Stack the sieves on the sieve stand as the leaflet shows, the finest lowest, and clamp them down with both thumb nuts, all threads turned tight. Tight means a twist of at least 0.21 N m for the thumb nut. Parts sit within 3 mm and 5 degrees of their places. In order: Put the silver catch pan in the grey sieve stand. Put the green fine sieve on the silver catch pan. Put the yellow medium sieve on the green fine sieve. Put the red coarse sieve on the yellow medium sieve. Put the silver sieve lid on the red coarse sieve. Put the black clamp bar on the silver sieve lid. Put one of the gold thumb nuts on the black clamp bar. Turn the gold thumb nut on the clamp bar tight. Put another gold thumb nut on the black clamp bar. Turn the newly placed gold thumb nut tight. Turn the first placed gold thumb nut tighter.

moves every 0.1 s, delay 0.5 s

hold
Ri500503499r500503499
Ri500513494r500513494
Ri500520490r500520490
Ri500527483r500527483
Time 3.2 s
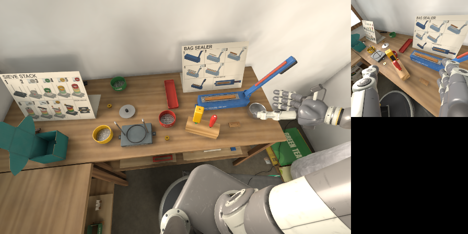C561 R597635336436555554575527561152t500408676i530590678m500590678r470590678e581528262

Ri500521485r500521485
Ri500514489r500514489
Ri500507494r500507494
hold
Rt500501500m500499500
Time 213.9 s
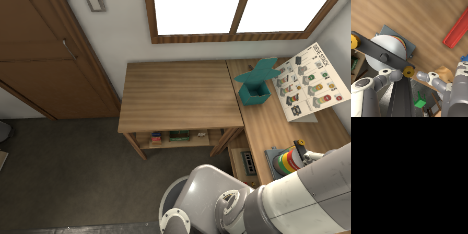C561 R645667274506600493563491423032t500471658i530621660m500527660r470623658e575526264

R500499500500458500500
R500500500500459500500
R500501500501458501500
R500500501501457501500
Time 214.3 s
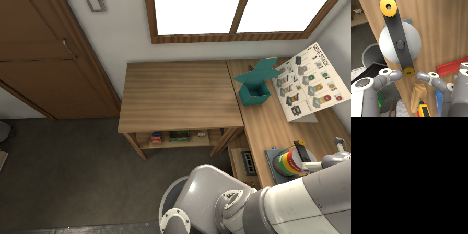C561 R645667274508600499598491483032t500471658i530623659m500527660r470622660e575525258

R500500500500457500500
R499500500500457500500
R499500500500457500500
R500500500500456500500
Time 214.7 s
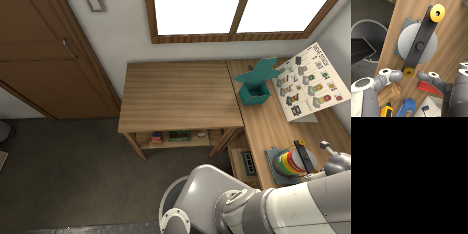C561 R645667275508600504588491547032t500471658i530622659m500527660r470621660e576524254

R500500500501455500500
R500500500501453500500
R500500500500452500500
R500500500500464500500
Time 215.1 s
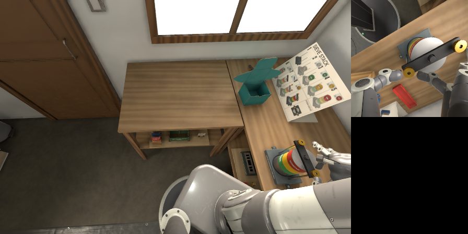C561 R645667275504600508540491591032t500471658i530622659m500527660r470621660e579525250

R500500500500485500500
hold
R499500500500500500500
R500500500
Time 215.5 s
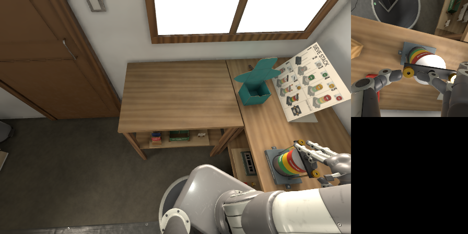C561 R645667275498600509471491595032t500471658i530622659m500527660r470621660e582526248

Rt500501500i500503497m500499500r500503497
R500500500t500505500m500495500
R500501500
R500502500t500504500i500503497m500495500r500504496
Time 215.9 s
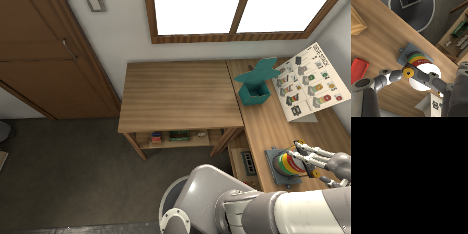C561 R644667275495600507442491581032t500471658i530622659m500527660r470621660e584526247

R500502500t500503500m500495500
Rt500498500m500495500
Rm500495500
R499501501500505500500m500495500
R500500500500513500500t500504498i500503497m500494497r500504496
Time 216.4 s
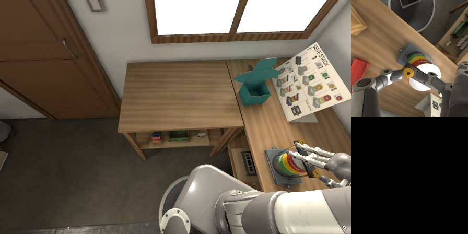C561 R644667275495600507441491581027t500474658i530622660m500524660r470620661e584526247

R501500499500525500500i500501499r500502498
R501500500500539500500i500500499m500496497r500501499
R501500500500546500500i500500499m500494497r500501499
R501500500500547500500t500505498i500501499m500492496
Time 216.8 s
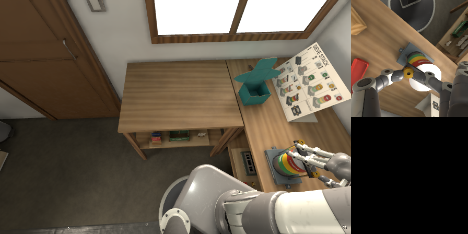C561 R644668275495600507442491581020t500475658i530621660m500518660r470620661e585526247

R501500499500546500500t500506498i500502498m500491495r500502499
R501500499500545500500
R501500499500543500500t500506498i500502498m500489495r500501499
R501501499500543501500t500506498m500488494r500499501
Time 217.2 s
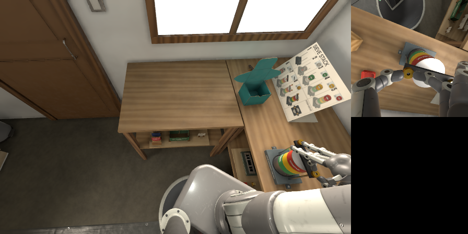C561 R644668275498600509476491597019t500475658i530619662m500518661r470618663e583526248

R500501499500543501500t500507497i500503497m500487493r500497503
R500501499499538500500
R500501499499522500500t500508497i500504497m500485493r500499501
R500500499500507500500
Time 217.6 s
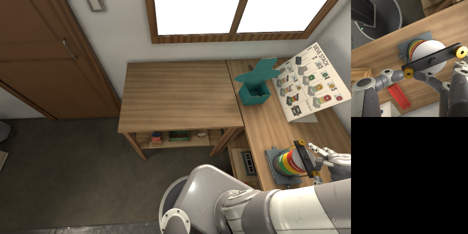C561 R645668275504600508545491589019t500476658i530614666m500519661r470618663e579525251

Rt500509496i500504497m500484491r500499500
hold
R500501499500503500500t500510495i500502499m500483490r500499501
R500501498500513500500i500501499m500482489r500494504
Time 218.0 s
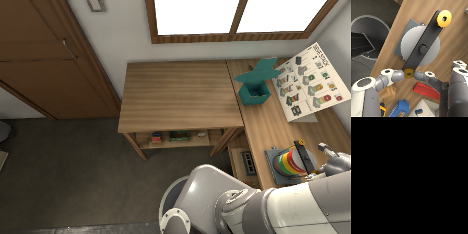C561 R645668275508600504589491545019t500476658i530612668m500519661r470616665e577525254

R500501498500524500500
R500501498500533500500t500511494i500499501m500480488r500499501
R500501498500538500500i500496502
R499501498500540500500
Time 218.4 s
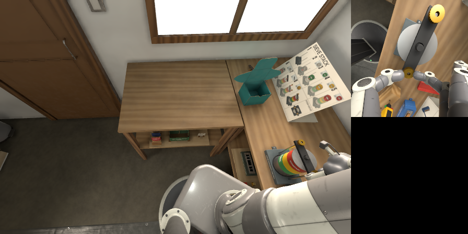C561 R645667275508600503592491539019t500476658i530613667m500518661r470614666e577525255

R499501498500540500500t500512494i500497502m500478487r500503498
R499501498500535500500t500513494i500494504m500478486
R499501498500527500500
R499501498500515501500t500514493i500496502m500476485r500499500
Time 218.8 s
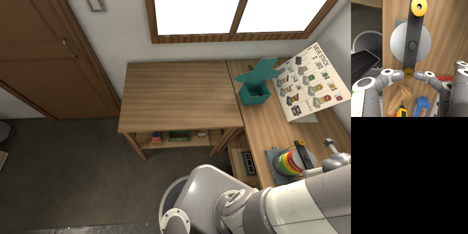C561 R645668275509600501599491507019t500476658i530614666m500518661r470606672e576525257

Ri500498501r500499501
Rt500515492i500497501m500475484r500499501
Ri500496502m500474483r500496503
R498501499500503500500i500495502r500498501
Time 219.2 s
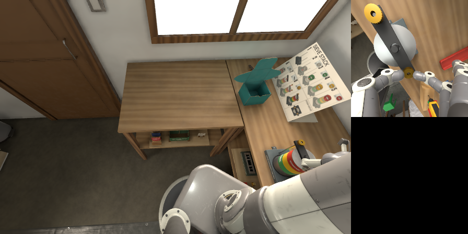C561 R645668274508600496587491451019t500476658i530609669m500519661r470612668e575526262

R498501499500513500500t500516491i500495502m500473482
R498501498499524500500
R498501499499533500500i500497502m500472481r500502498e501503508
R499501499500539500500
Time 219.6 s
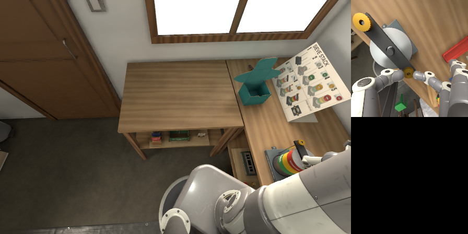C561 R645668274507600495580492440019t500476658i530603672m500518661r470611668e575526263

R499501500500542500500
R500501501500540500500
R500501500500535500500
R500501500500528500500
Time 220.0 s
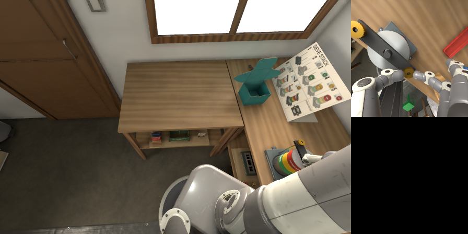C561 R645668274506600494567491426019t500476658i530597675m500519661r470605672e575526265

R500501500499516500500
hold
hold
Rt500512494i500499500m500480487r500504497
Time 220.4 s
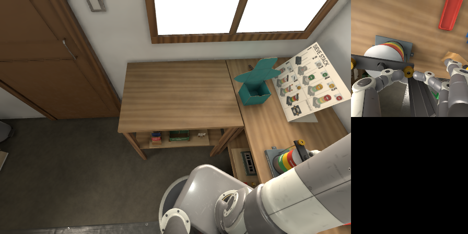C561 R645667274501600492514492401019t500476658i530596676m500518661r470602674e575528269

R500500500t500504499i500499500m500494497r500501499
R500499500500497500500t500499500i500501500m500501500r500501500
R500499500500492500500t500497500i500501500m500502500
R500499500500477500500t500496500m500504500
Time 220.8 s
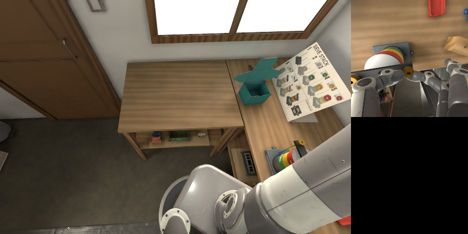C561 R645667274499600491488491401018t500476658i530596676m500518661r470602674e576529272

R500499500500461500500t500493500i500506497m500509500r500507496
R500499500500454501500t500497500i500516491m500508499r500513492
R500499500500453500500i500517490m500505499
R500500500500453500500i500515490r500514489
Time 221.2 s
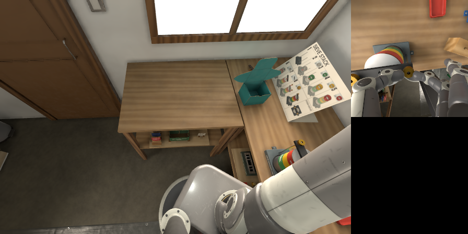C561 R645667274500600491492491401019t500476658i530596676m500518661r470600675e575529272

R500500500500454500500i500513490
R500500500500454500500i500511491r500509493
R500500500500454500500r500509492
R500500500501455501500r500508493
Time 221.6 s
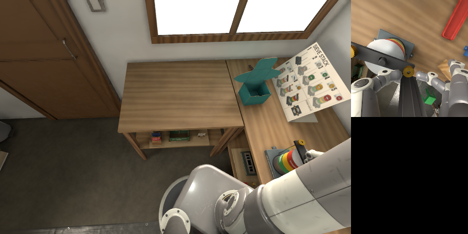C561 R645667274504600492549491413032t500471658i530606671m500526661r470610669e575527267

R500500500501457501500i500502498r500505496
R500500500500458500500r500505496
R500500501500458500500r500502498
R500500501500469500500r500501499
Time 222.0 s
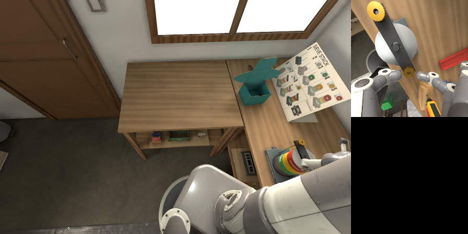C561 R645667274509600497594491467033t500471658i530622659m500527660r470618663e575525260

R500500500501487500500r500502498
hold
hold
R500500500t500501500m500499500r500502498
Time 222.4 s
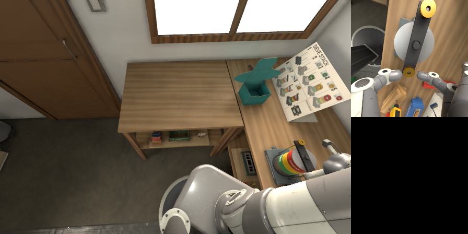C561 R645667275509600502596491525033t500471658i530624657m500527660r470624658e576524255

R500501500t500505500m500495500
R500502500
Rt500504500m500495500
R500501500t500503500m500495500
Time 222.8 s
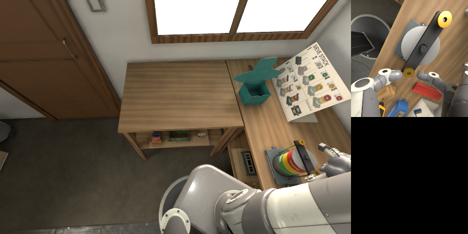C561 R645667275508600505585491551033t500471658i530624657m500527660r470623659e577524253

Rt500503500m500495500
R500500500499502500500t500503500m500495500
R500500500499512500500t500499499m500499499
R500501499500523500500t500502498i500498502m500494497r500501499
R500501499500532500500i500496504m500495497r500500499
